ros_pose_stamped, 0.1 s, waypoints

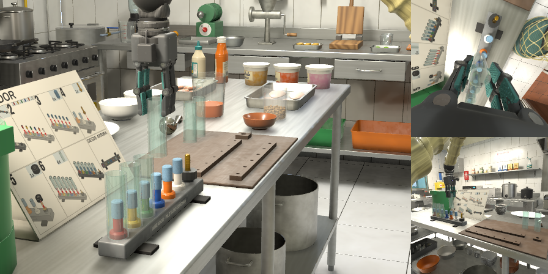R 811 -59 1113, -1 0 -100, -92 39 1, 37. Base. Camera 803 1325 1388, -6 -97 -24, -100 7 -1
pose: {position: {x: 0.8106, y: -0.0590, z: 1.1134}, orientation: {x: 0.550, y: -0.835, z: -0.003, w: 0.005}}
gripper: {position: 0.0369}
base: {forward: 0.0000, left: 0.0000, turn_left: 0.000}

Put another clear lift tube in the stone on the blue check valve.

pose: {position: {x: 0.8134, y: -0.0191, z: 1.1134}, orientation: {x: 0.549, y: -0.836, z: -0.001, w: 0.005}}
gripper: {position: 0.0000}
base: {forward: -0.0005, left: 0.0001, turn_left: 0.001}
